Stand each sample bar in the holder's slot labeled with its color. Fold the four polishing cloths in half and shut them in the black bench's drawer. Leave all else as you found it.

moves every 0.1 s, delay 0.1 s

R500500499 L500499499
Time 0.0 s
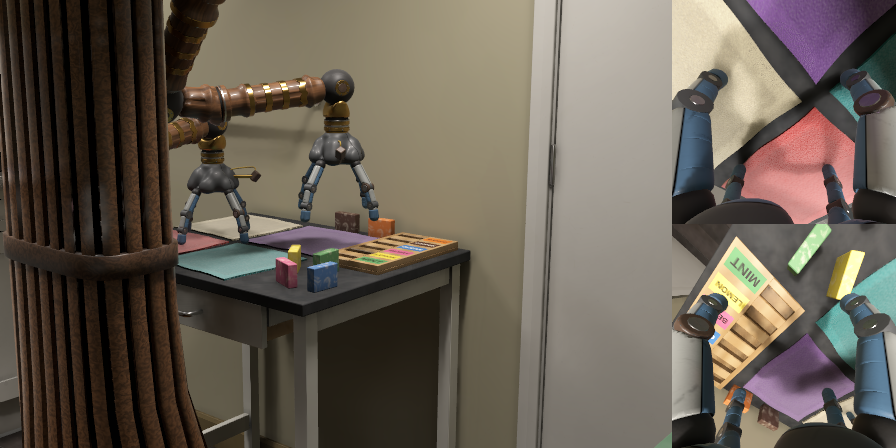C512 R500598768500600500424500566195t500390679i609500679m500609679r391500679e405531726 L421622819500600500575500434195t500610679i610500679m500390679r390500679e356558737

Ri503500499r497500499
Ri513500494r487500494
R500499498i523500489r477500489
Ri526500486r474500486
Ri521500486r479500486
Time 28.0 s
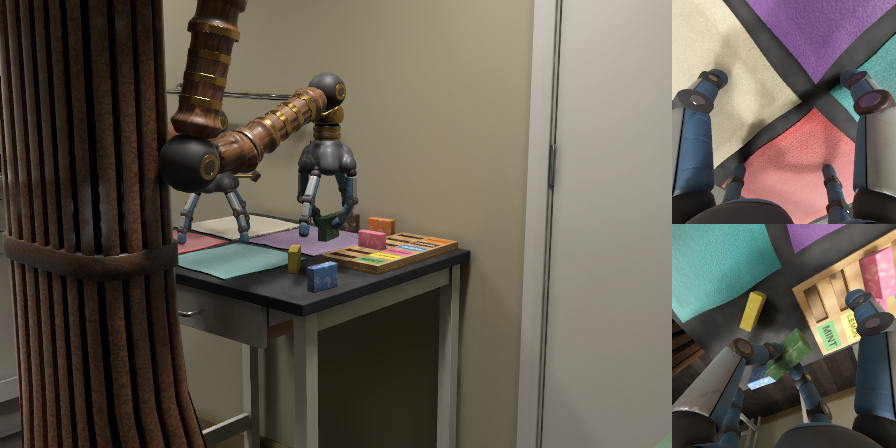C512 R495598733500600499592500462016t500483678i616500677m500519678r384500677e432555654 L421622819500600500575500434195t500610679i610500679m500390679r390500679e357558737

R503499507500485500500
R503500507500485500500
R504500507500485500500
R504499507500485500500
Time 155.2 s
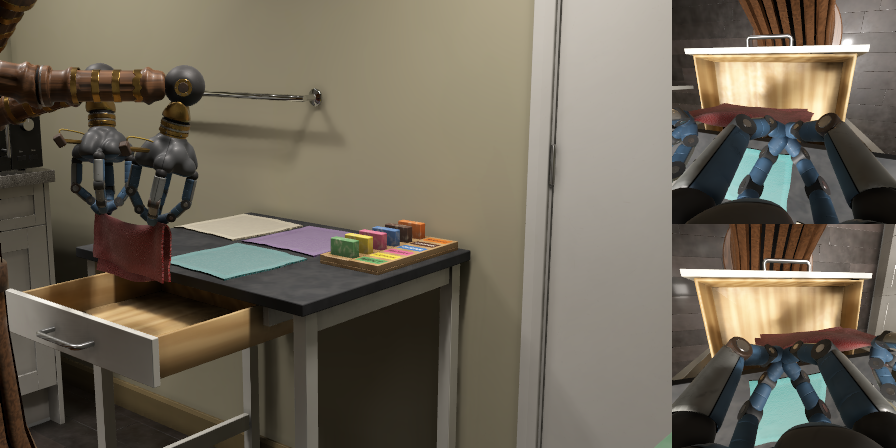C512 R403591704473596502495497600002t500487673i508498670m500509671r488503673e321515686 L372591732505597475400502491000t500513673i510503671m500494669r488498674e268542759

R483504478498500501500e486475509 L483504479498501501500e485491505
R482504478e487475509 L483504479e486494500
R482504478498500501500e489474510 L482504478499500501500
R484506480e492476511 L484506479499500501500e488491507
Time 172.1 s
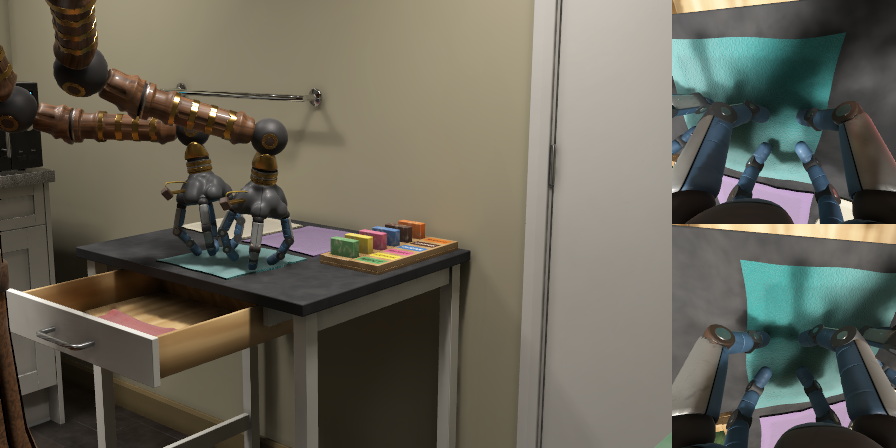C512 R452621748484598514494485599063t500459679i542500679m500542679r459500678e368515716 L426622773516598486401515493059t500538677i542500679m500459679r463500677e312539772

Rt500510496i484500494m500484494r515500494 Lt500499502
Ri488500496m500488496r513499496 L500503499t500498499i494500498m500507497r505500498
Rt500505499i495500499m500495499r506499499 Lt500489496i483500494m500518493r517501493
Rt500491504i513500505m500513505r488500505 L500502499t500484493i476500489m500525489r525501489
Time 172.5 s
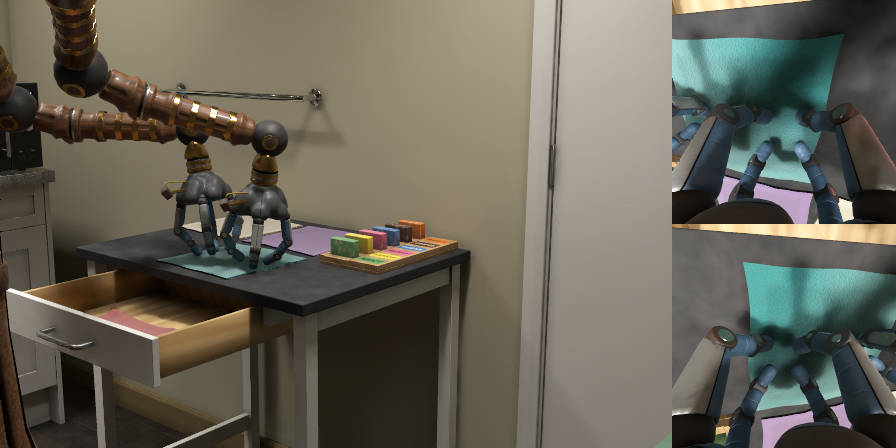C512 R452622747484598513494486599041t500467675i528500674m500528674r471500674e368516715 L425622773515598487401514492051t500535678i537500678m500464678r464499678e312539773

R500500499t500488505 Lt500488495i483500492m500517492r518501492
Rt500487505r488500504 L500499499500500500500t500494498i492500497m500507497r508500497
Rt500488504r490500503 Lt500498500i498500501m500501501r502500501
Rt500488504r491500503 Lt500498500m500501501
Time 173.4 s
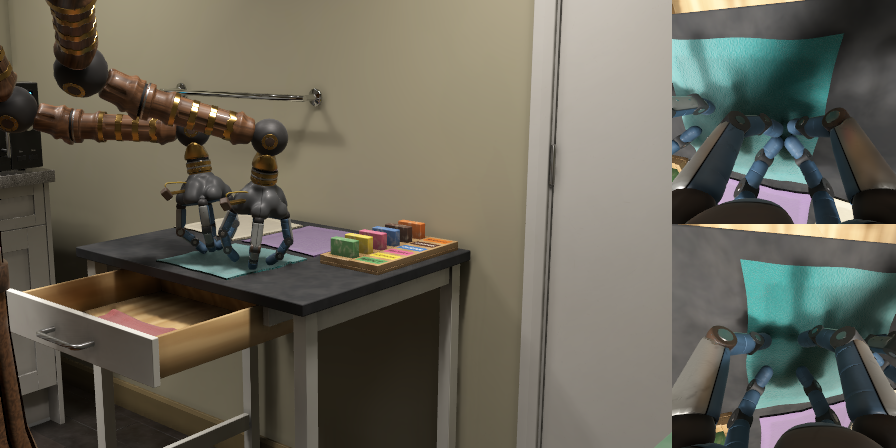C512 R452622748484598514494485599059t500462678i540500679m500540679r462500678e368515716 L425622773515598486401514492023t500524674i519500673m500481672r481500673e312539772

Rt500486503 Lt500508502r491500502
Rt500487503r490500503 Lt500507502r493500502
Rt500485503i502500500m500502500r488500503 Lt500507502i502500500r493500502
Rt500486503r487500503 L500502499t500513502i507500500m500493500r487500502
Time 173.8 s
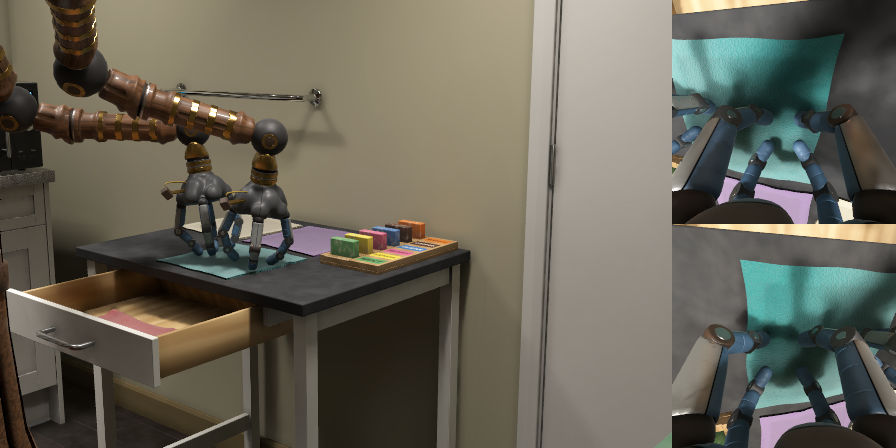C512 R452621748484598514494485599062t500459678i541500679m500541679r460500678e368515716 L425622773515598486401514492048t500533678i535500679m500465679r467500678e312539772

R501504496t500486504 L500504499t500515502r485500502
R501505496 L499505499t500515502r485500502
R501506496r487500503 L499505499t500515503r485499503
Rr487500504 Lt500515504r485499504
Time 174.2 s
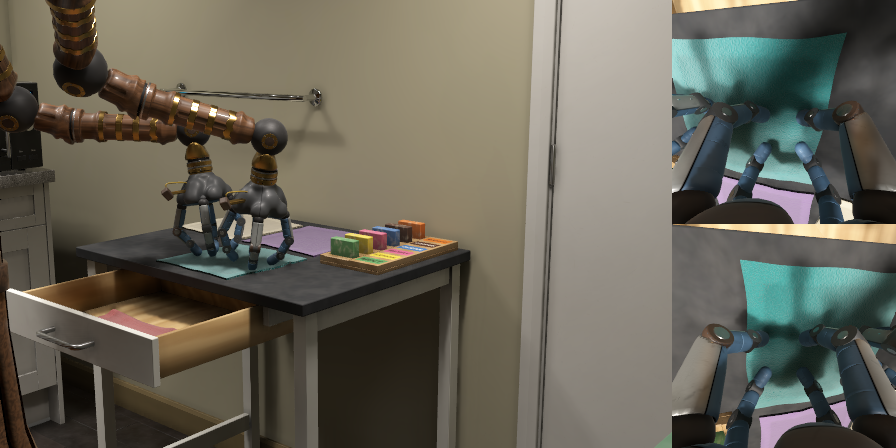C512 R452621748484598514494485599065t500458678i542500679m500542679r459500678e368515716 L426622773515598486401514492059t500537676i541500679m500459679r463501676e312539772

Rt500486504 L499505499i499500500r486499504
L498506500t500503502i493500498m500506498r499499501
Rr486500504 Lt500497500i487500495m500513495r507499498
Lt500493498i483500493m500517493r513499496
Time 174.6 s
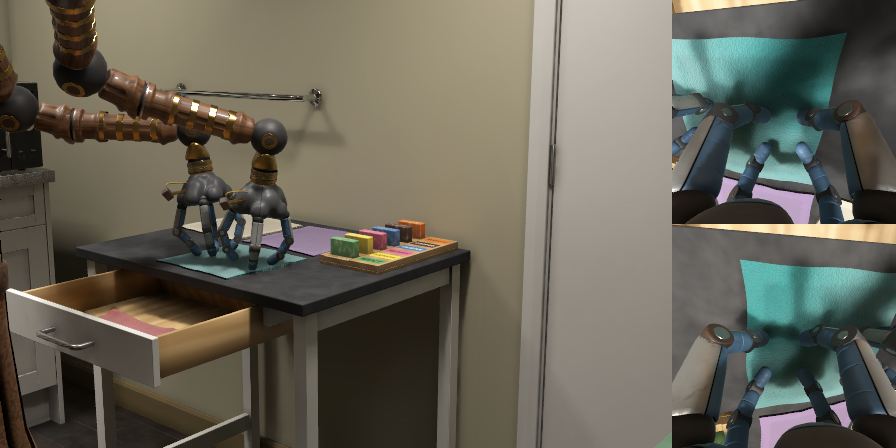C512 R452621748485598513494486599065t500457678i542500679m500542679r459500678e368515716 L425622773515598487401514492056t500537676i538500678m500461678r463500676e312539772

R501505496 L500506499500500499500t500496499i489500496m500511496r510501497
Rr485500504 Lt500500501i498500500m500501500r503501500
R501506496t500492503i499500500m500499500r492501503 Lt500500502m500497503
Rt500501500i496500499m500496499r502501500 L502504500t500496500i497500499m500503500r504501499
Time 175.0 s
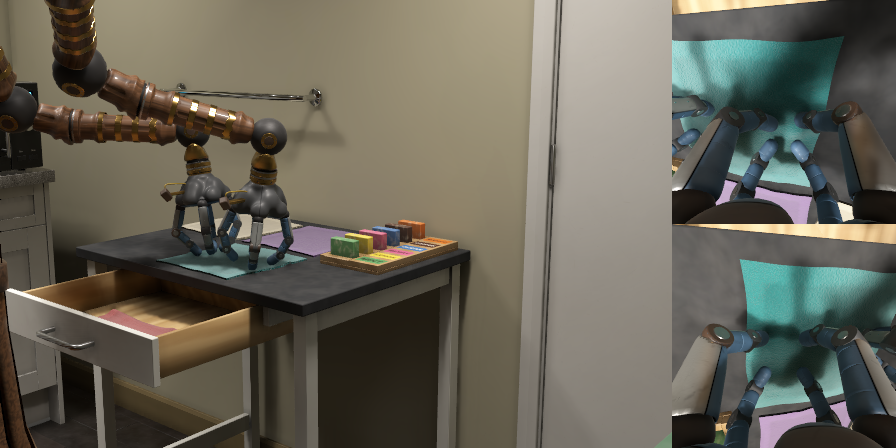C512 R452621748485598513494486599066t500457679i542500679m500542679r458499679e368515716 L425623773514598486401513492041t500534674i526500674m500473673r471499674e312539772

R501506495t500511496i483500494m500483494r516500494 Lt500494500i494500498m500507498r507501498
Rt500522491i469500485m500469485r532499485 L501505500t500487495i483500492m500518491r517500492
R501505498t500529486i461500477m500461477r542498476 Lt500483493i480500490m500520489r520500490
R501503499t500523488i472500483m500472483r530499482 L501504500t500481491i479500487m500521487r521500488
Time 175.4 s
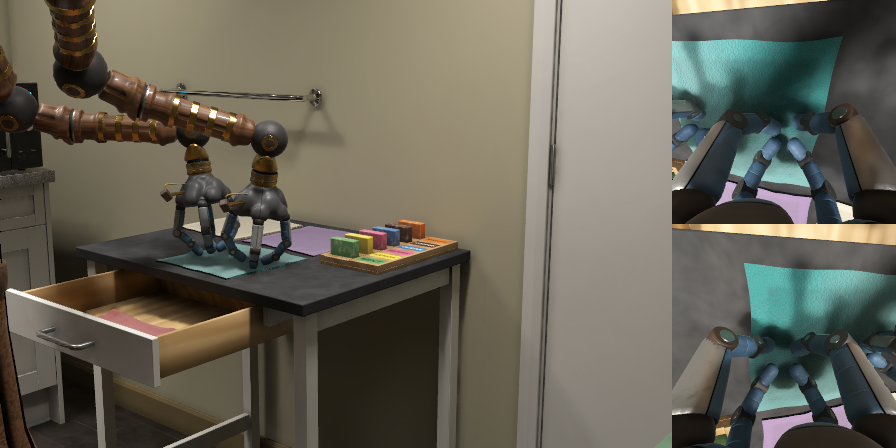C512 R452623747485598513494486599025t500474672i519500669m500519669r481500669e368516715 L425623773514598486401513492021t500525672i515500669m500484669r483500669e312539772

R501500498t500511495i487500495m500487495r513500494 L500501500t500488495i486500492m500514493r514500493
R500499497t500483512i523502516m500521515r477502516 L499501499t500494499i490498496m500510496r510499496
R500499497t500485510i517502513m500516512r483502513 L498502498m500511496
R501500497t500486508i518501511m500517510r482502511 L499503499t500494498i489498494m500512494r511498495
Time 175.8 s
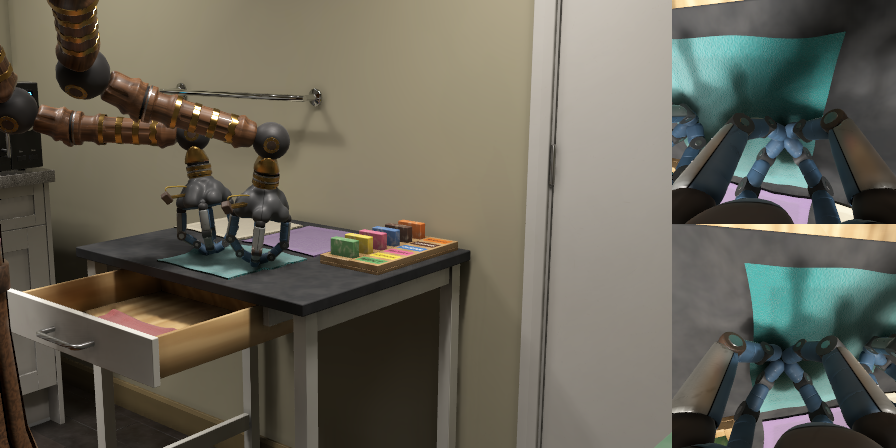C512 R453623747484598514494485599020t500479673i518499672m500518672r483499672e369516715 L425624774516598486401515492005t500514669i508502667m500490668r490502667e311540772

Rt500495505i505500504m500504504r494500504 L499504499t500493497i487498492m500515492r513499493
R502504496i500500502m500500502r497500503 L499505499t500489494i481498487m500520486r518499488
R502506496t500498504i497500501m500497501r498500503 L499505500t500488494i480499486m500521485r519499487
Rt500498503i495500500m500495500r499499503 L499505500t500488493i479499485m500523484r520499485
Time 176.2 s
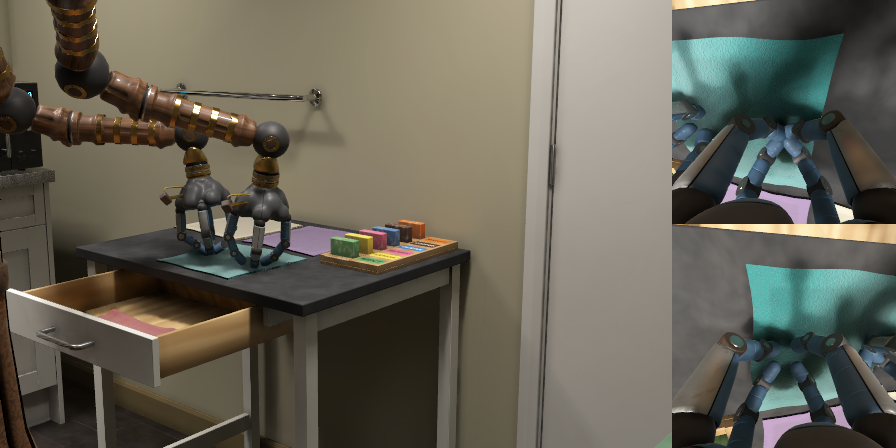C512 R453623747484598514494485599028t500479675i527500679m500527679r478501676e369516715 L424625774516598487401515492003t500512669i508501668m500490669r491501668e311540771

Rt500498504i495500500m500495500r500498503 L499506500t500488493i478499485
R502506498t500499503i495500500m500495500r501498502 Lt500488493i478499484m500524483r521499485
R502507498t500500503i495500500m500495500r496498502 L499506501
R502507498t500501502i495500500m500495500 Lt500487492i477500483m500525482
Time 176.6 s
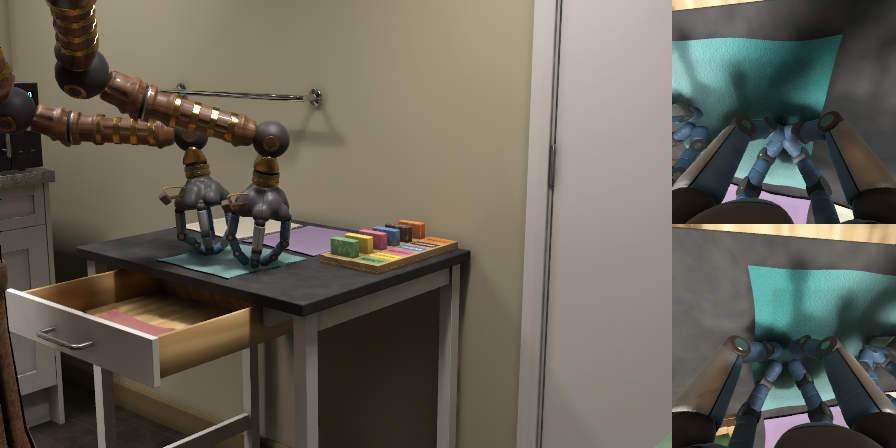C512 R453622746485598514494485599020t500482677i521500679m500521679r480503678e369516715 L424625774516598487401515492002t500511670i508500669m500490670r491500669e311540771

R502506498t500496502i494500500m500494500 Lr522500484
Ri494500500m500494500 Li477500483
R502505500i494500500m500494500 L499505501
R502505499i494500499m500494499r496496502
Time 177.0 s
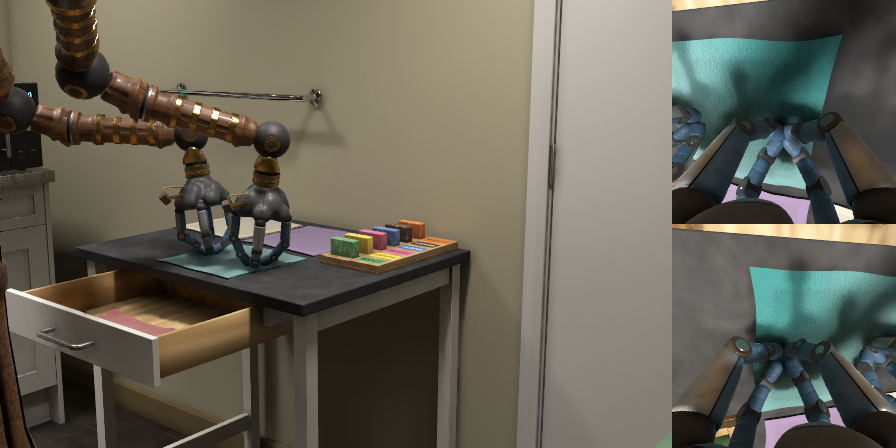C512 R453623746484598513494486599013t500483677i515500680m500515680r479504677e370517715 L424625774516598486401515492002t500511670i508500669m500490670r492500669e311540771

Ri493500499m500493499 Lm500526481
Ri493500499m500493499
Ri493500501m500493501
Ri492500500m500492500 Lt500487492
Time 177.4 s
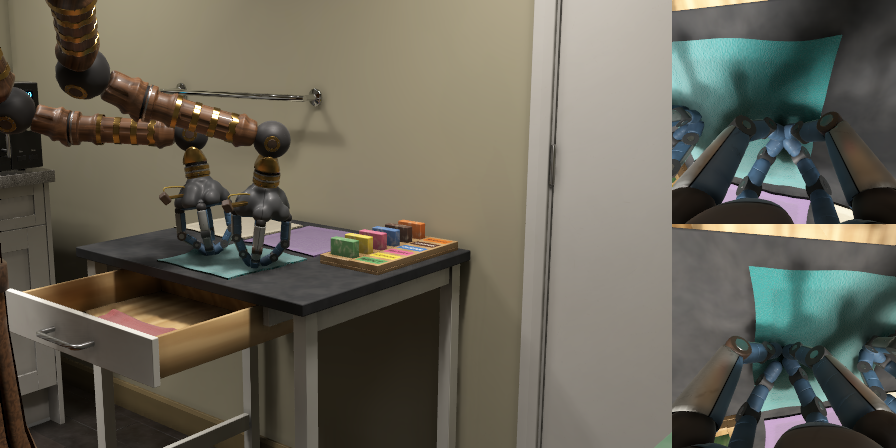C512 R453622746484598513494486599009t500482677i511500681m500510680r479503677e370516715 L424625774516598486401515492002t500511670i508500670m500490670r492500669e311540771

Rt500500501i487501496m501488496r502497499 L499506501
R502506498t500512494i473501481m501474481r519498490 Li476500482
Rt500523486i458502465m502459465r533499478 Lr523500483
R503505497t500525482i451503457m503453458r535500473
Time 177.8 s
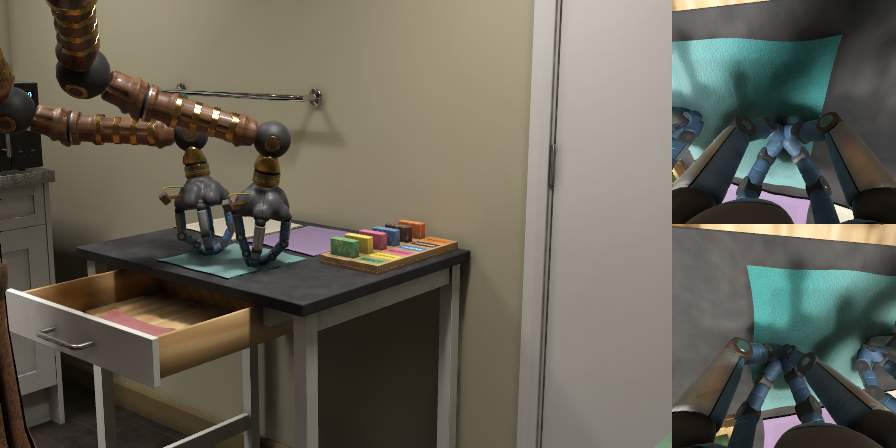C512 R453622747483598514494485599000t500486675i507497682m497505680r485499674e370516715 L424625774516598486401515492002t500511670i508500670m500490671r491500670e311540771

Rt500522484i450503459m503454461r532502475 L499505501
Rm502455462r531502476
R500500499500500500500t500495505i497503499m502497501r494502506 L500500499t500486491
Rt500496505i497503498r495502506
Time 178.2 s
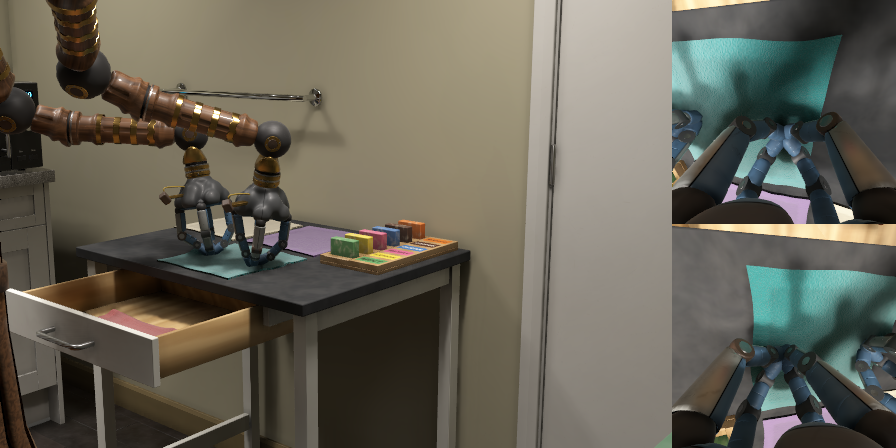C512 R453622747483598514494485599000t500488674i507497682m497504680r487498674e370516715 L424624774516598486401515492002t500511671i508500670m500489671r492500670e311540771

R500501499t500498503r497502504 L500501499i475499481m500527480
Rt500503501r503502501 Lr524499482
Rt500504501r504502501 Li475499481
Rt500504500 Lt500484489
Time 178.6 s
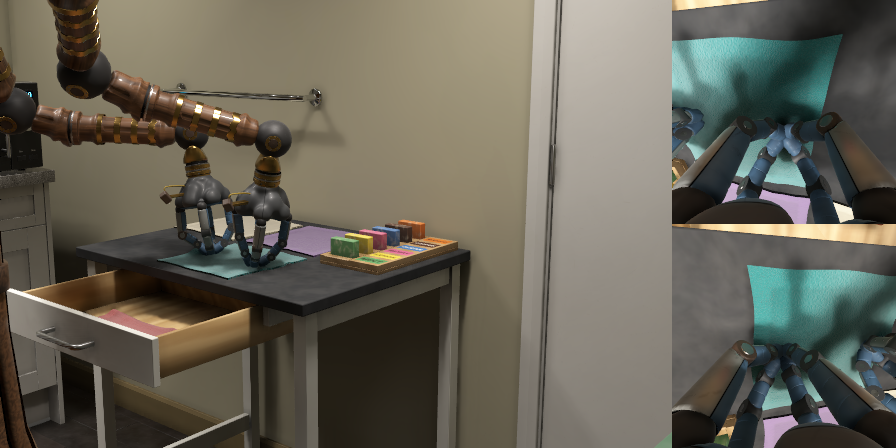C512 R453622747483598514494485599000t500486679i510498683m498506682r484498679e370516715 L424624774516598487401515492002t500512672i508501670m500490671r492501670e311540771

Rt500506500r506502500 Lr524499481
R499503500t500506499r507502499 Li475499480
Rt500507499r508502499
Rt500509499m501496498r503502498
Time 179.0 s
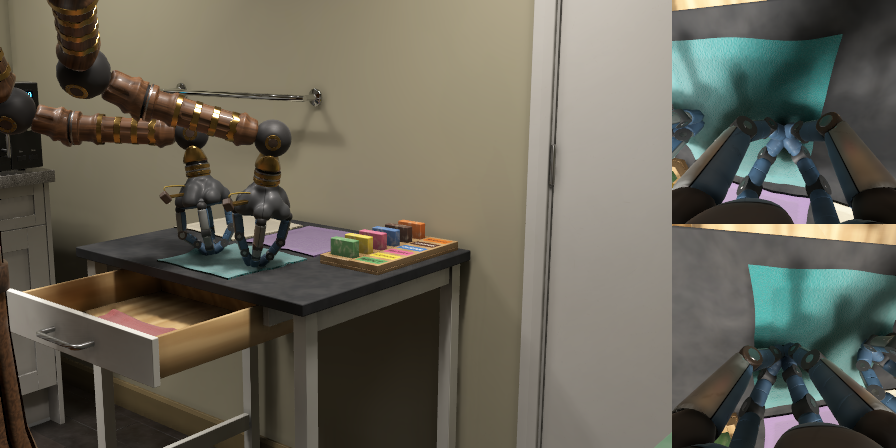C512 R453622747484598514494485599000t500490681i512499683m499507683r487498681e369516715 L424624774516598487401515492002t500512672i508501671m500490671r492501670e311540771

R498503499t500511498i488500495m501491496r508502496
Rt500519488i467500483m501470483r527502484
Rt500529477i449499466m501453466r543501469
Rt500535471i442499455m501445455r549501459
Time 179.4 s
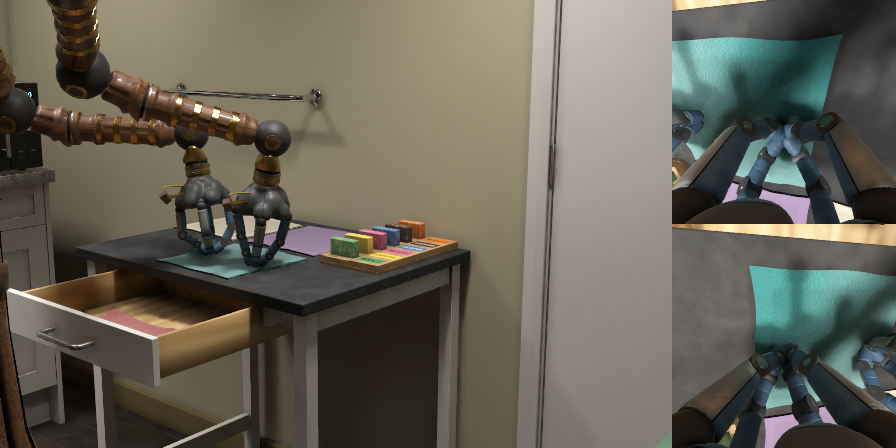C512 R453622746484598514494485599000t500493682i511501684m499507683r488499681e369516715 L424624774516598487401515492002t500512672i508501671m500490671r492501670e311540771

Rt500535473
hold
Rm502447456
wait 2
R499500499 L499500499
R499498499 L499498499
R499495499 L500495499
R499492499500500500500 L500492499
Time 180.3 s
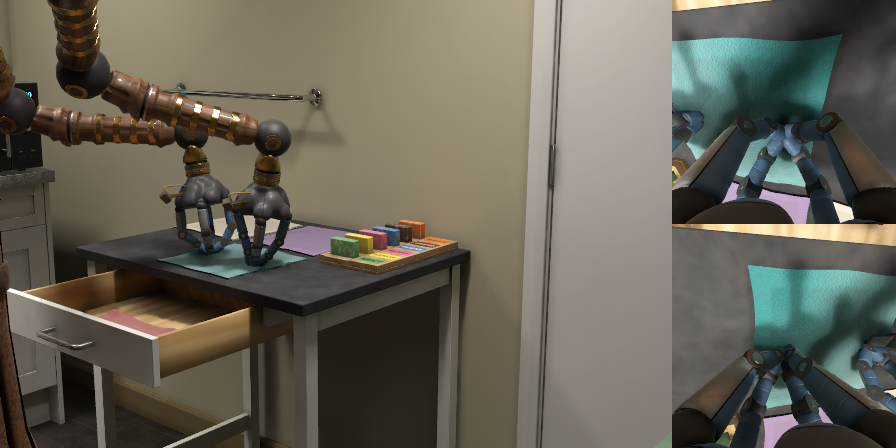C512 R453622747483598514494485599000t500493680i510501684m498506682r488498680e369516715 L424624774516598487401515492002t500512672i508501671m500490671r492501670e311540771

R499491499 L500491498m500527480
R500491499500500499500 L500491498
R500491499 L500491499t500511507i512499508m500488508r487499508
Rt500503498i490499496m502493497r508502497 L500494499t500508507i509499509m500492508r491499509
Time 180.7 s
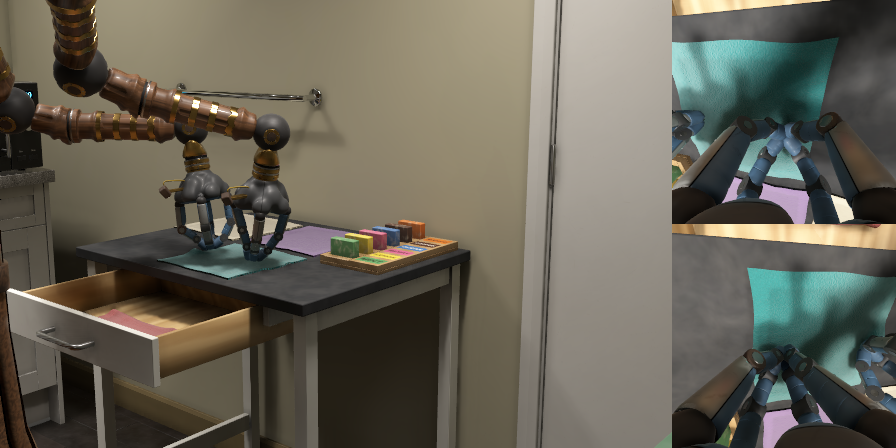C512 R453618747484598514494485599000t500493680i510501684m498506682r488498680e367515716 L424620774516598487401515492002t500513672i508501671m500490671r492501670e310540772

R500498499i493499494m502497495 Lt500505505i507499507m500494506r493499507
Rt500505497i492500493m502496495r509502496 Lt500498502i500499503m500501502r500499503
Rt500509494i485500489m502489491r515502492 Lt500495500i495499500m500505500r505500500
Rt500512493i480499487m501483489r520501489 Lt500495500i494500500m500505500r506500500
